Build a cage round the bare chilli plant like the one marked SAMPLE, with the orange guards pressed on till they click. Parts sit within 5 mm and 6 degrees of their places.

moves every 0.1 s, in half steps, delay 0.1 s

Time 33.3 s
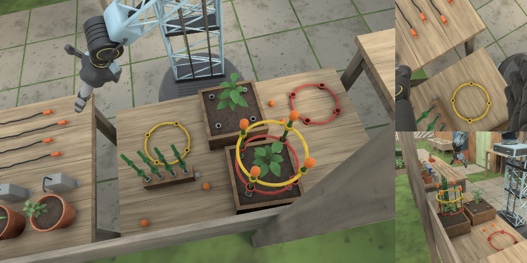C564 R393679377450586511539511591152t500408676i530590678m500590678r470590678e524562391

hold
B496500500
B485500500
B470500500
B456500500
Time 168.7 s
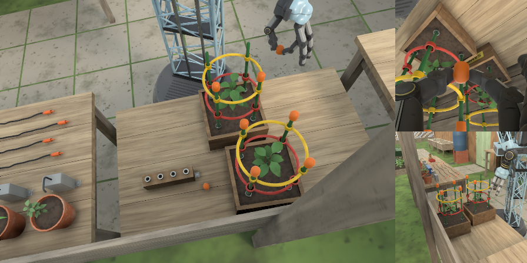C564 R549689417482594471584499445018t500478675i530595676m500519677r470594676e510523416

R428414498
R424430502
R422452506501502501500e436446526
R433480506e459472512
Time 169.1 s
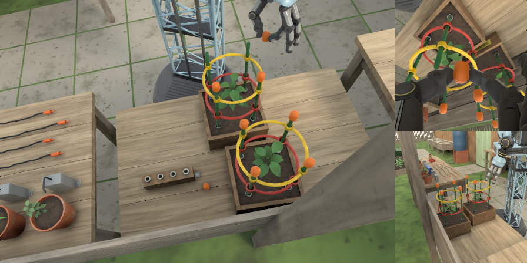C564 R534672417482594471584499445018t500478675i530595676m500519677r470594676e493505424

R452502505501504501500
R473520504
R489526503
R497518500500500503500
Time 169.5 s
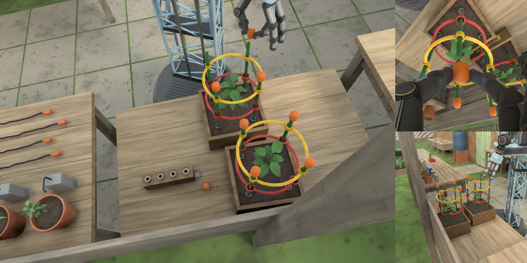C564 R524671418482594472583499444018t500478675i530595676m500519677r470594676e488502426

R500506500
hold
hold
R499508504
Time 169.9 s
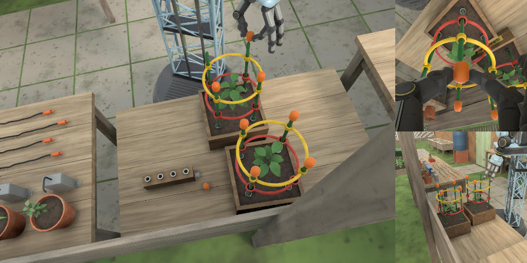C564 R523673418480594472583500444018t500478675i530595676m500519677r470594676e490503424

R499516507
R499520507
R499520501
R499520501
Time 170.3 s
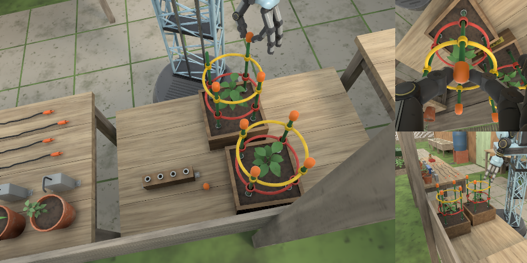C564 R523676419480594472582500443018t500478675i530595676m500519677r470594676e492505423

R500520500
R500520500
R499522501
R500520503
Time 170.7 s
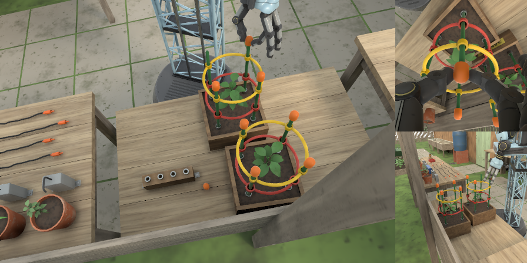C564 R523680419480594472582500443018t500478675i530595676m500519677r470594676e495509421

R500520503
R500522500
R500520500501500499500
hold
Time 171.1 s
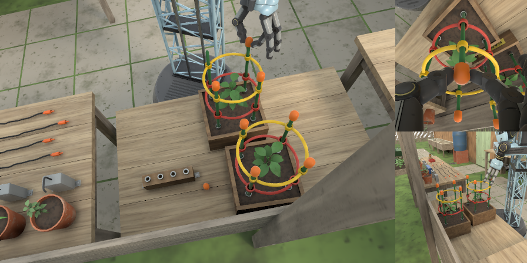C564 R523681419480594471583500444017t500479674i530595676m500520677r470594676e497510420

hold
R499508501t500522491m500465483
R499502501t500508498m500487496
R499502501t500499500m500499500
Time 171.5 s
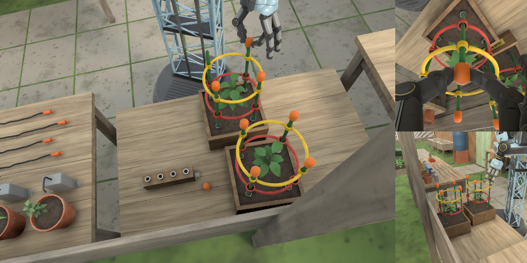C564 R523681419481594471583500444018t500479674i530595676m500520677r470594676e496510420

Rm500499500
Rt500499500m500499500
R501502501m500499500
Rt500498499m500501499
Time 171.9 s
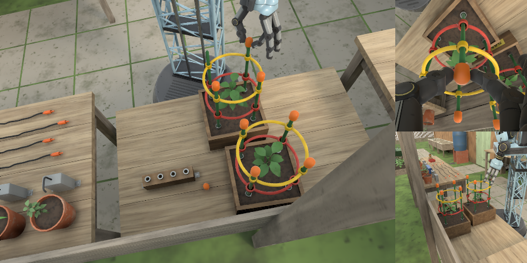C564 R523681419481594472583500444022t500477675i530595676m500522678r470594676e496510420

Rt500492500i500510495m500507500r500510495
Rt500489501i500519489m500509500r500520489
Rt500492501i500520488r500520489
R497496500t500497501i500518488m500503500r500518488
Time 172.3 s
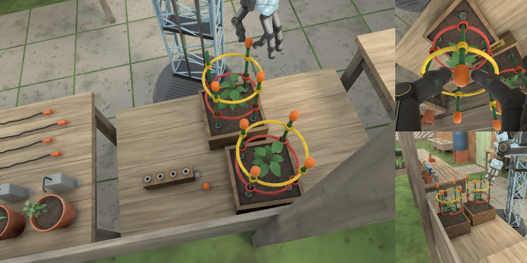C564 R523681419481594472583500444034t500471675i530604671m500528678r470604672e496510420

R499482501i500511492r500512491
R501464501i500507494
R501448501r500504496
R496442499500502500500i500504496
